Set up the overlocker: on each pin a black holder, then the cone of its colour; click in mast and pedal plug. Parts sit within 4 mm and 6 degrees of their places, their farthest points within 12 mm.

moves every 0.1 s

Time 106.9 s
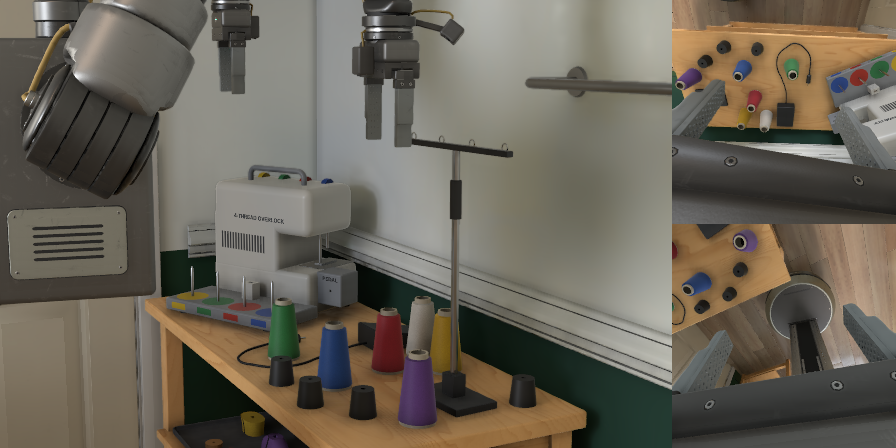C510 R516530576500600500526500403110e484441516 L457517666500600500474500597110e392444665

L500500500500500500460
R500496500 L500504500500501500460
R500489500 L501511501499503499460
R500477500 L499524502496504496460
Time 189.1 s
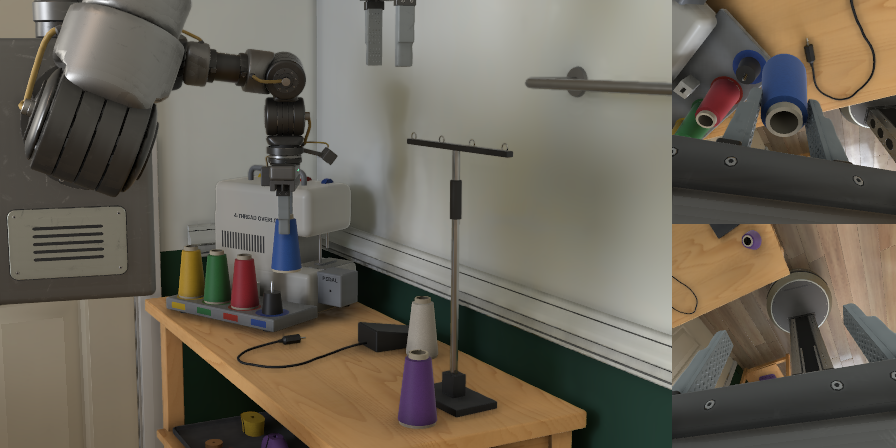C510 R516505576500600500526500403110e474435515 L475585721500600500493500400043e420503701

L478510543501510500500
L485515528501507500500
L493515514501504500500
L498510504
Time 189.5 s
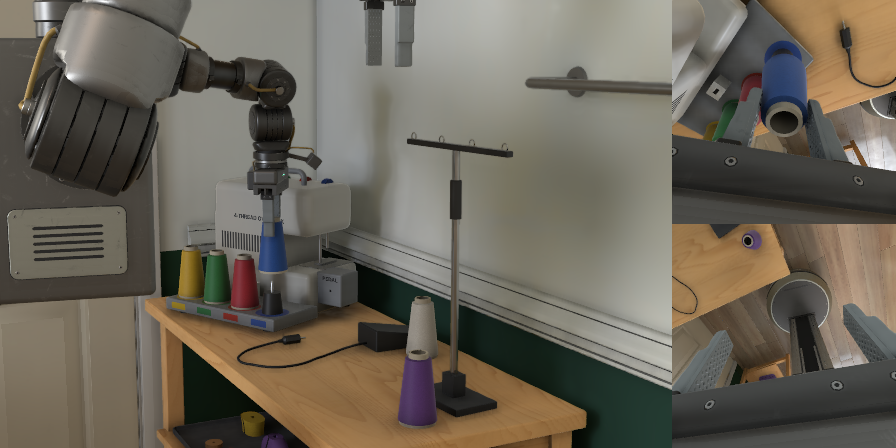C510 R516505577500600500526500403110e474435515 L469589734501600500483500401043e420506701

L499505500500501501500
hold
hold
hold
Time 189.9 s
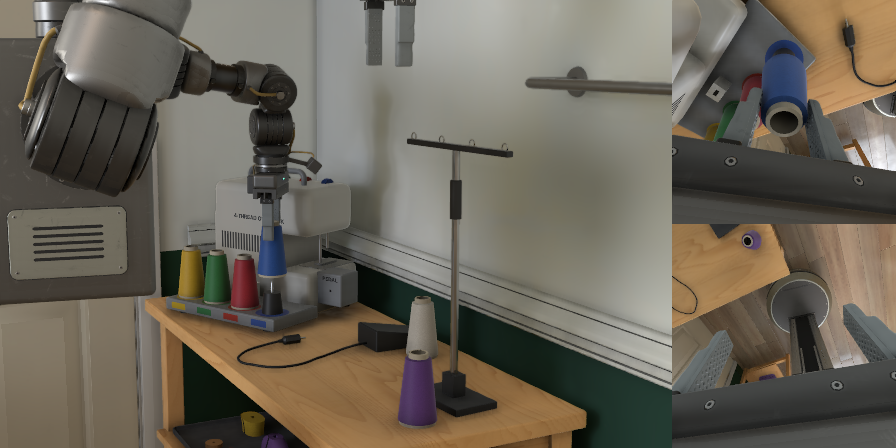C510 R516505576500600500526500403110e474435515 L469591734500600500482500402043e421506701

L500507500
L500515500
L499525500
L499530500
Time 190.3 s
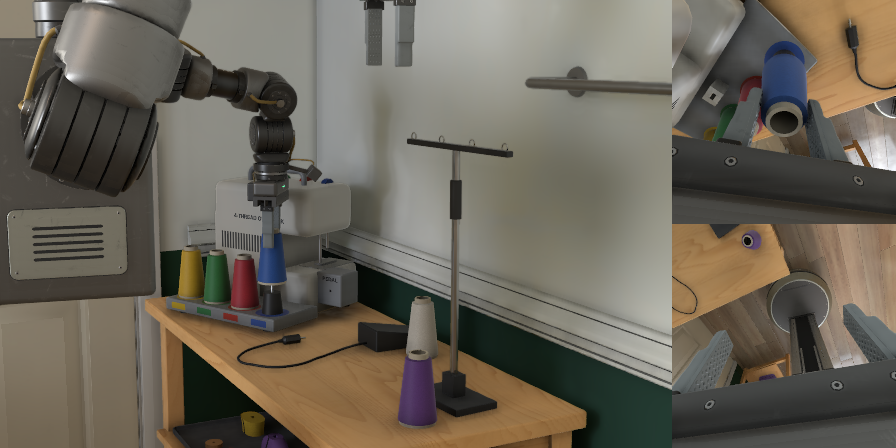C510 R516505576500600500526500403110e474435515 L469596734500600500482500402043e421509701

L499533500
L500531499e503519501
L500524499
L500517499500500499521
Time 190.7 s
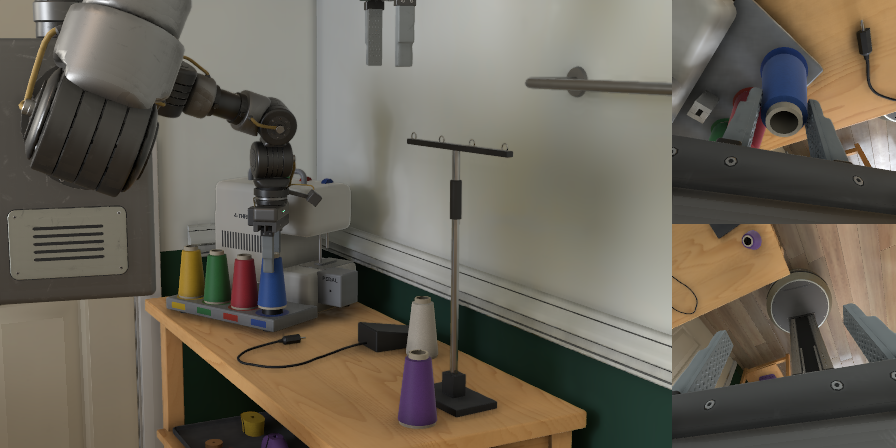C510 R516505577500600500526500403110e474435515 L469608734499600500482500402043e423515701

L500508500
hold
hold
hold
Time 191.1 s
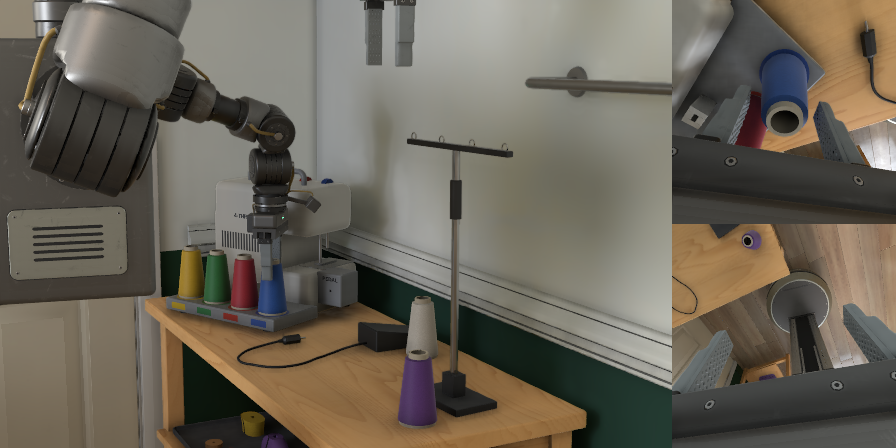C510 R516505576500600500526500403110e474435515 L469610734500600500482500402064e423516702

hold
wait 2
L500492500
L500483500
L501471498501500499500
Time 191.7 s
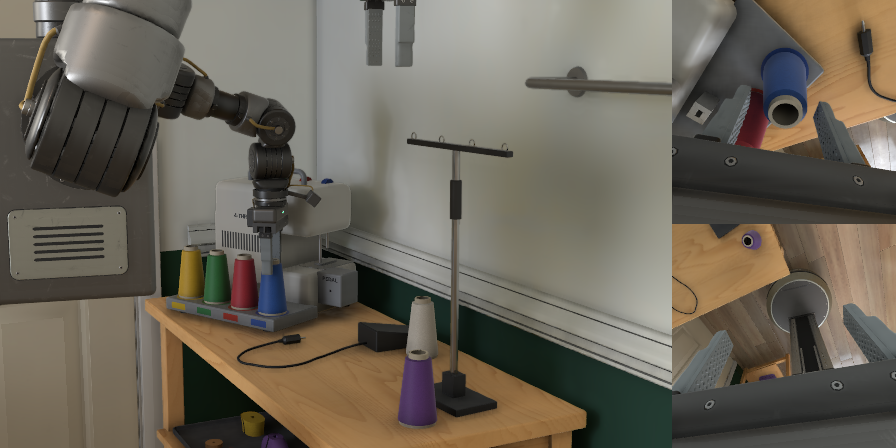C510 R516505577500600500526500403110e474435515 L469606734500600500482500402064e422515702

L503464494501499498500
L511463481502497494500
L519468467502495492500
L525477455503494490500
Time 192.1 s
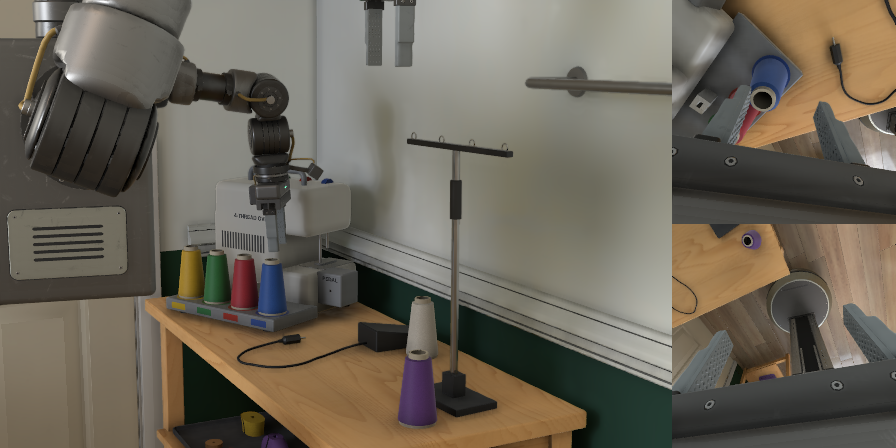C510 R516505576500600500526500403110e474435515 L474593726509600503487504401064e414511702

L529483448503494489482
L531489445502495489500
L532492444502495489500
L532495444501494489500
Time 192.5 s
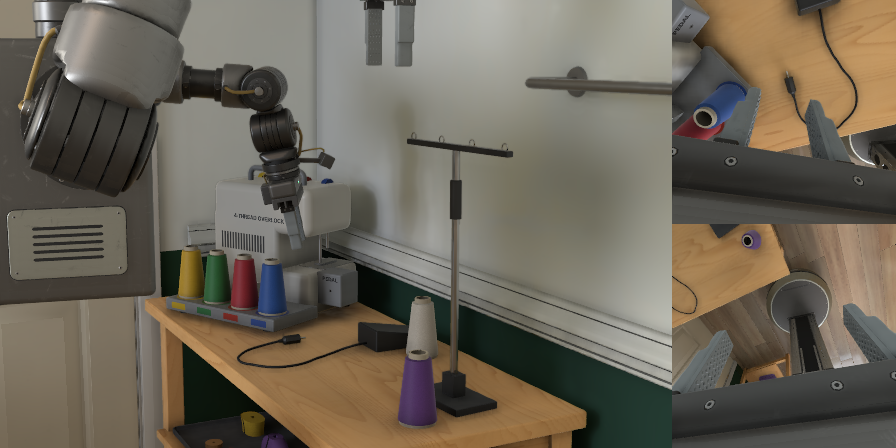C510 R516505576500600500526500403110e474435515 L485589705522597508495509401046e410512702

L532496443501494488500e513495499
L531497443501494488500
L530497444501495488500
L531496444501495488500
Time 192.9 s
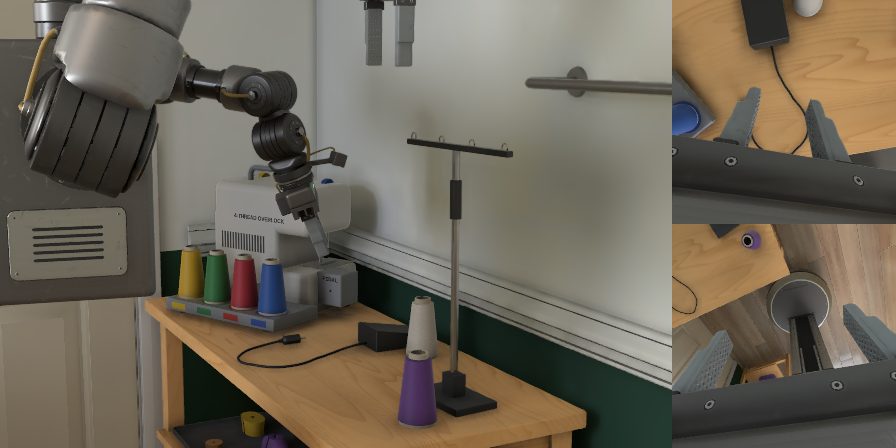C510 R516505576500600500526500403110e474435515 L496587684537592512504511401046e417510702

L531496444501495488500
L532495444500495487500e549491490
L531495444500495487500
L531494444500495487500
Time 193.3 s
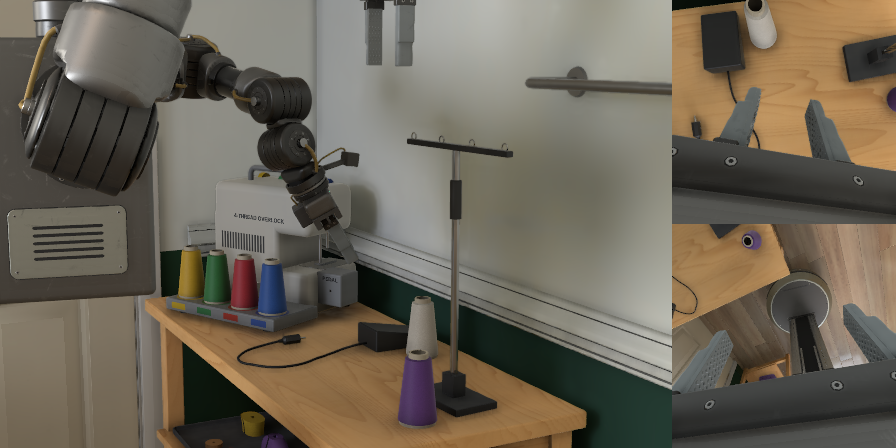C510 R516505577500600500526500403110e474435515 L508585662550585516513511401046e435507698

L531495444500496488500
L532495444499496488500e574489462
L533496445499496488500
L535497446499496488500
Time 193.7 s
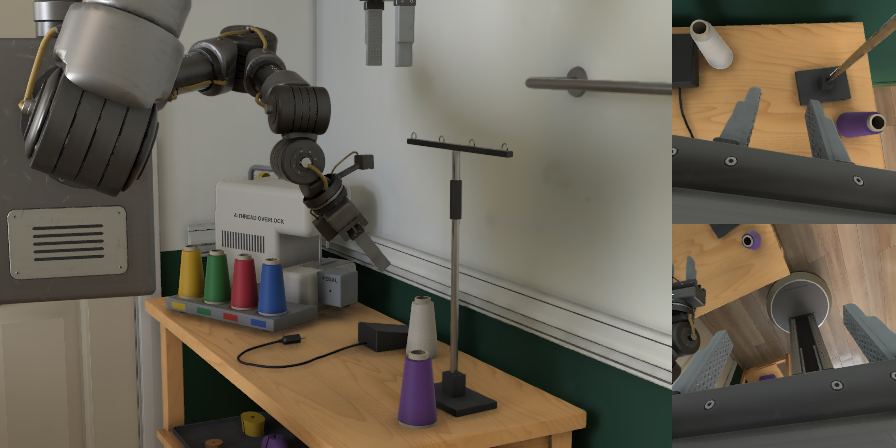C510 R516505577500600500526500403110e474435515 L520584641562576518520507402046e462503684

L536500448499496488500e568489438
L538505455499497487500e557494440
L538509465499497488500e543505450
L531512480499498491500e524516473
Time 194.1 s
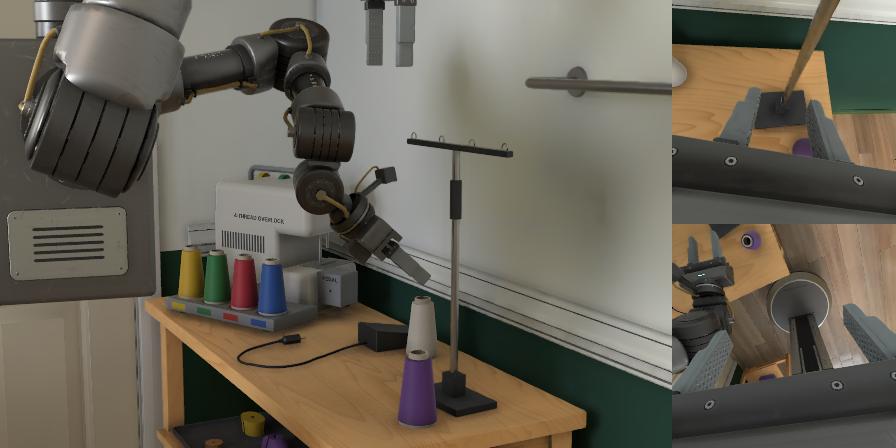C510 R516505576500600500526500403110e474435515 L534586624573566520524502403046e484502662

L522511493499498494500
L511507501
hold
L500500500
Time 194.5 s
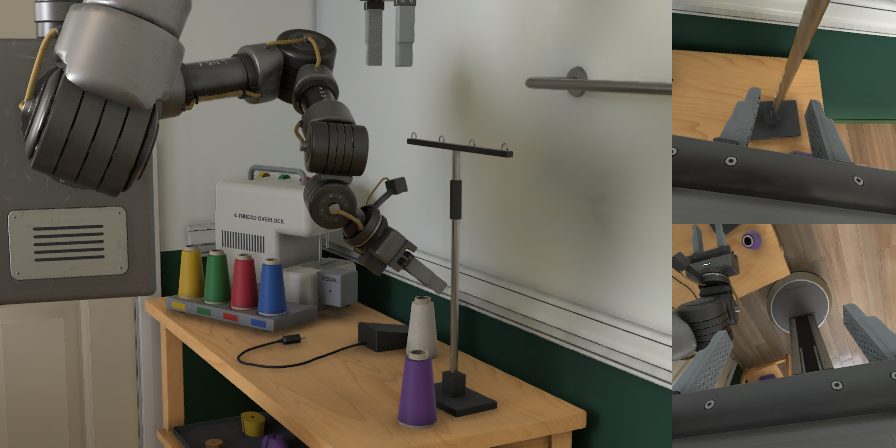C510 R516505577500600500526500403110e474435515 L539589624575563520526500403046e487506660

hold
hold
hold
L505504502
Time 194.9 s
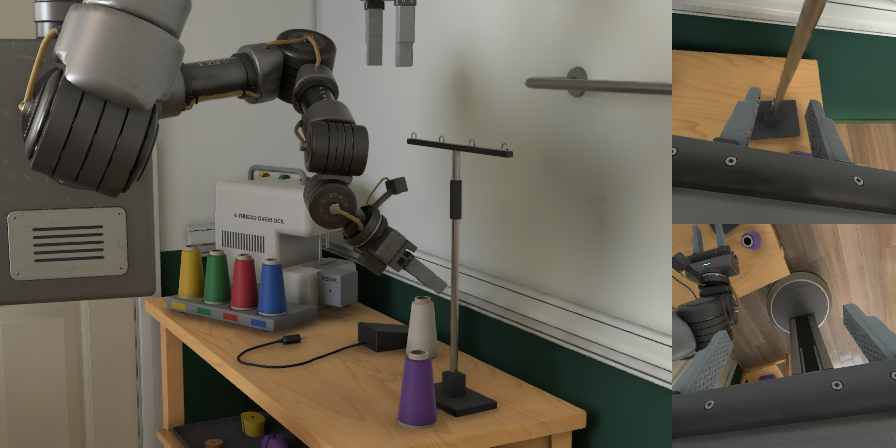C510 R516505576500600500526500403110e474435515 L539589624575563520526501403046e486506660

L510509504
L516514505
L519516505
L519515505500501500500
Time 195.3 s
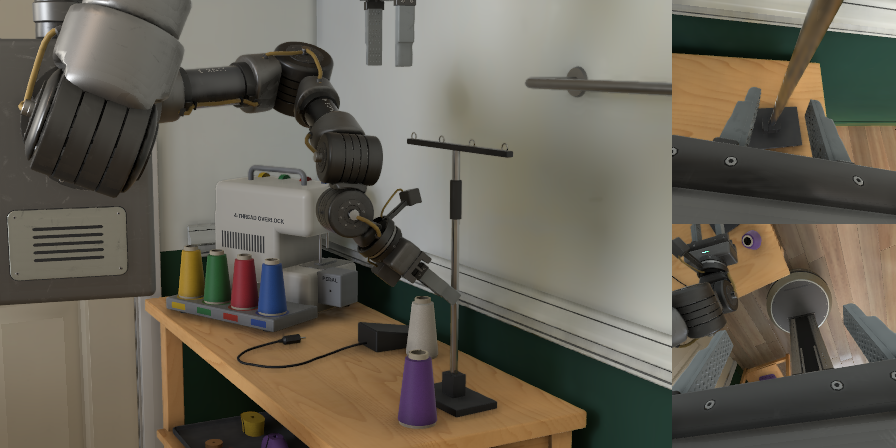C510 R516505576500600500526500403110e474435515 L545594625575563520526501403046e485511663

L515512505
L508506503
hold
L500500499
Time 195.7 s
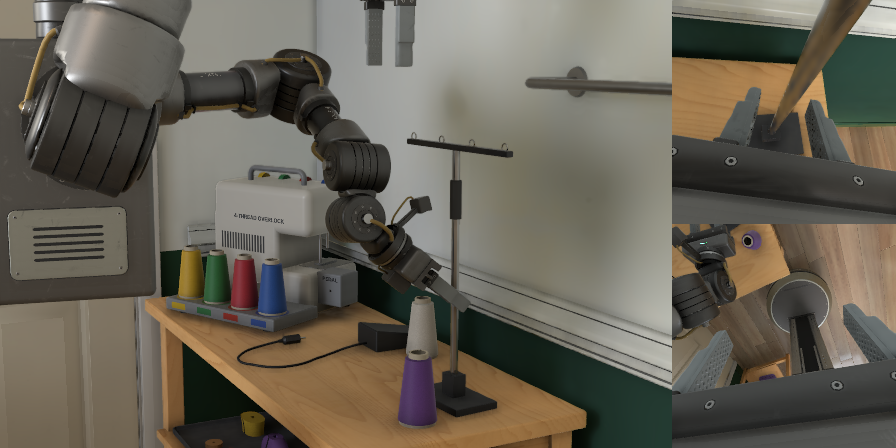C510 R516505576500600500526500403110e474435515 L548596627575563520525501403046e484514665

L500500499500500500460
L500500500500500500460
L500500500500500500460
L500500500500500500465
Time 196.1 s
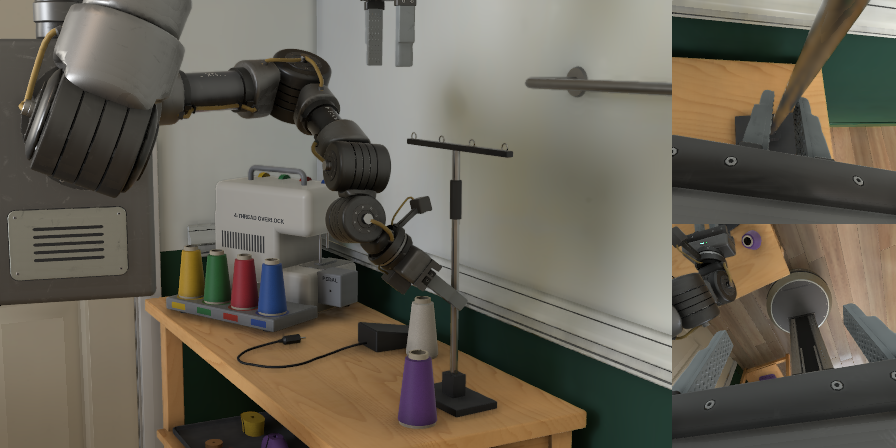C510 R516505576500600500526500403110e474435515 L548596627575563520525501403014e484514665

hold
hold
hold
hold
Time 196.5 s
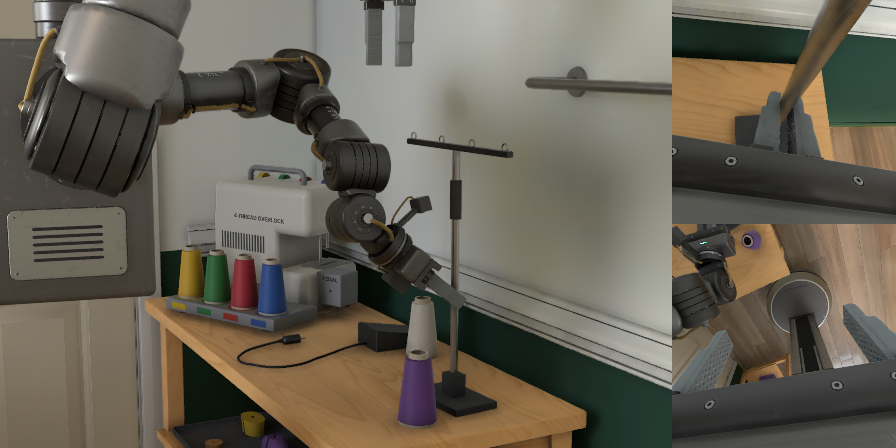C510 R516505576500600500526500403110e474435515 L548596626575563520525501403009e484514665

L499493500
L499484500
L499470500500500500500
L498462504500499500500e497469499
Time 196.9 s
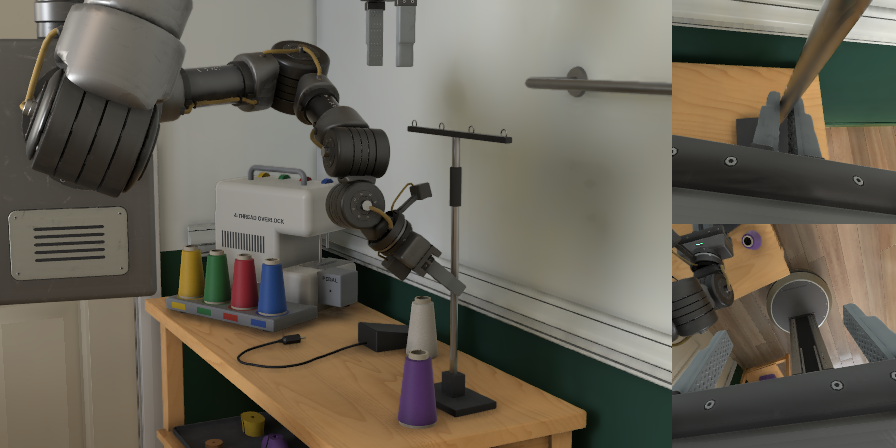C510 R517505577500600500526500403110e474435515 L548589627575564520525500403010e483510665

L492460516500497500500
L486465531500496500500
L480473546500495500500
L477482555500495500500
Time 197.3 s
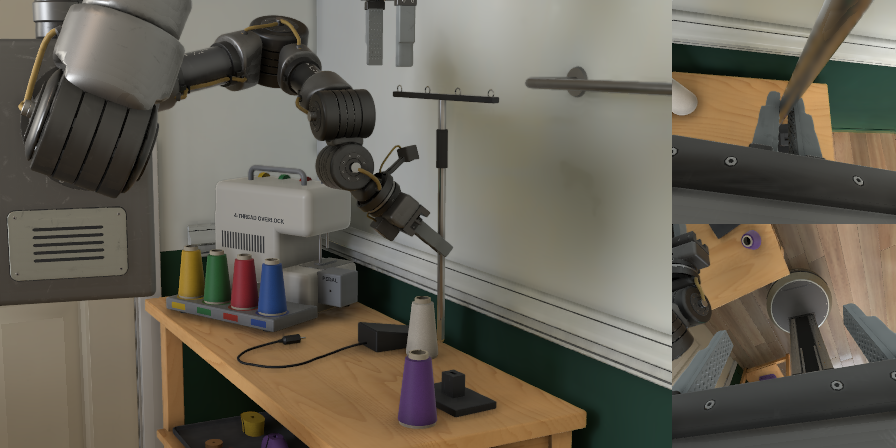C510 R516505576500600500526500403110e474435515 L543577639574563523530500405010e476500672

L475488559500495500500e448498544
L475491560500496500500e442501543
L475493559500496500500e439507540
L475494558500496500500e436512536
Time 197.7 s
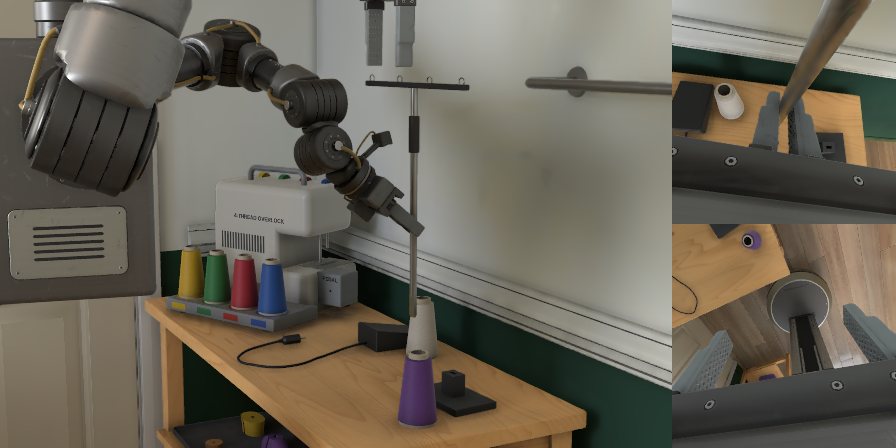C510 R516505576500600500526500403110e474435515 L533574662572564528536500407010e454500689

L474496558500496500500e435515531
L474496559500496499500e436514525
L473497559500496500500
L472498558500496500500
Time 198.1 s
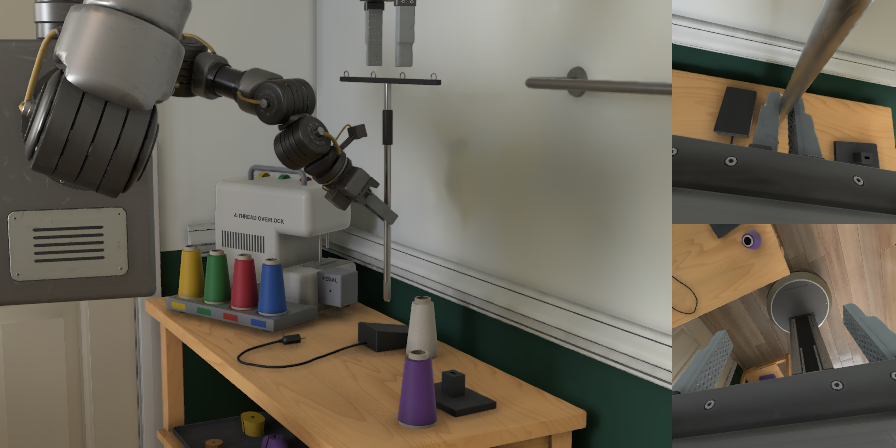C510 R516505577500600500526500403110e474436515 L524573685570564531540500409010e430506699

L471498556500496500500
L470498556500496499500
L467497554500496499500
L464497553500495500500
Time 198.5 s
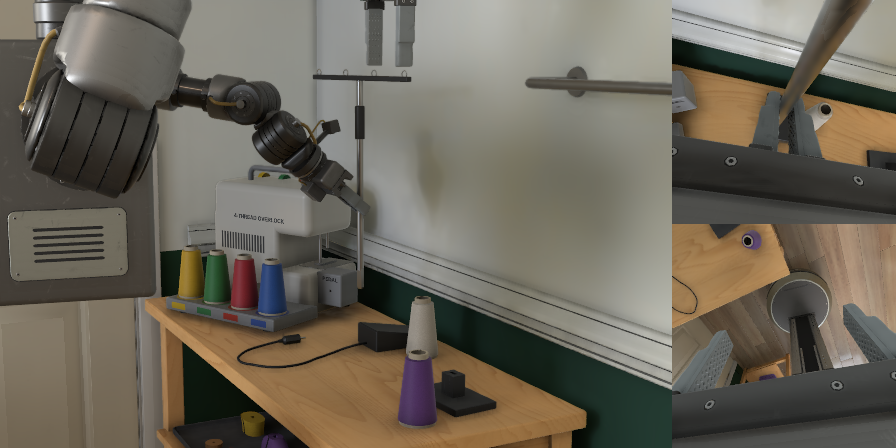C510 R516505576500600500526500403110e474435515 L512572707569564535545500411010e408513703

L461496550500495500500
L459496549500495500500
L457497547500495500500
L455497546500495500500
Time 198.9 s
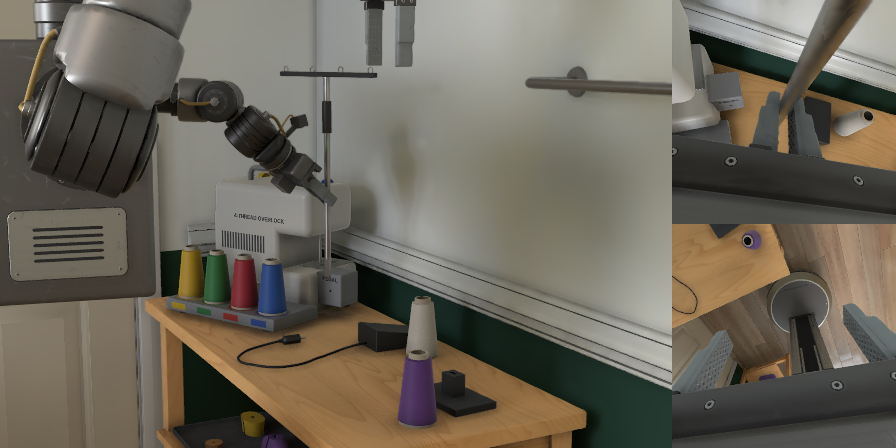C510 R516505576500600500526500403110e474435515 L496571726566564539551500414010e390520701

L454497545500495500500
L454498544500496500500e466517488
L454499544501496500500e470517488
L454501545500496500500e475515489
